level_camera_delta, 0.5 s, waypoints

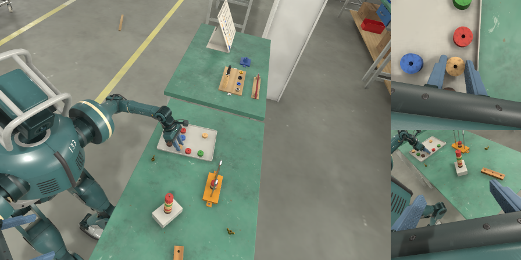R -295 691 247, 66 50 56, 66 -4 -75, 110. L 58 1022 855, 45 88 -16, -34 0 -94, 31. Base. Camera 1045, 10 72 69, 99 -14 0

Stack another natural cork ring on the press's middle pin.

L526429461500498500470 B500500500
